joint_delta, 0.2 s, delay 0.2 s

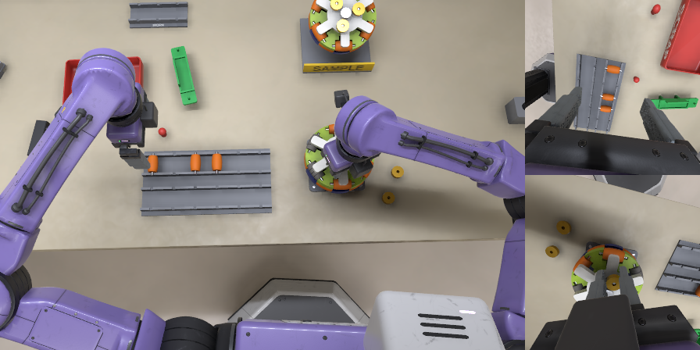R joints 87 22 107 104 -38 -135 -74, 423 -13 97, 0 0 -100, -44 90 0, 24. L joints 145 72 55 107 -24 -129 -7, 438 365 175, 0 0 -100, 100 7 0, 94. Torso joints 582. Base. Camera 142 132 963, 29 1 -96, 5 -100 0

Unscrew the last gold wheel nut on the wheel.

R530503471498495542594515 L501500500500502498501500 T499 B500500500
